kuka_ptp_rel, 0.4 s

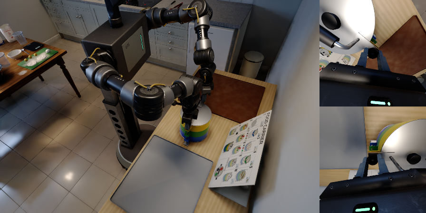R joints 99 26 -110 104 -72 4 162, 510 -193 204, 0 0 -100, -9 100 0, 27. L joints 110 -5 -133 88 -46 21 -155, 536 30 204, 0 0 -100, -37 93 0, 27. Torso joints 881. Base. Camera 655 -761 1013, -31 59 -75, 91 40 -7

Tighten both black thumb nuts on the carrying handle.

R: PTP_REL {A1 0.00, A2 0.06, A3 0.01, A4 0.05, A5 0.00, A6 -0.01, A7 0.12}
R: GRIP(38.1)
L: PTP_REL {A1 0.01, A2 -0.03, A3 0.01, A4 0.00, A5 0.01, A6 0.00, A7 -0.15}
L: GRIP(38.7)
